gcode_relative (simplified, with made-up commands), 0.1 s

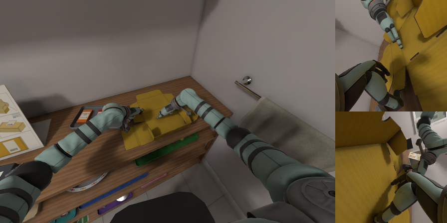R 571 -109 873, 41 12 -90, -23 97 2, 56, tips 13 -9 102, 13 81 106, 6 36 62. L 583 48 885, 32 7 -95, -57 81 -13, 28, tips 14 -11 92, 13 -66 91, 5 -37 62. Base. Head -13 43. Camera 110 -16 1420, 66 -17 -74, -23 -97 2

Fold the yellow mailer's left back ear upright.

T1 G91 G1 X0.0 Y0.0 Z0.0 A0.0 B0.0 C0.0 S39.3
T2 G91 G1 X1.1 Y-3.3 Z4.7 A0.0 B0.0 C0.0 S10.9
T2 M100 (thumb) 0.0 -1.0 0.0
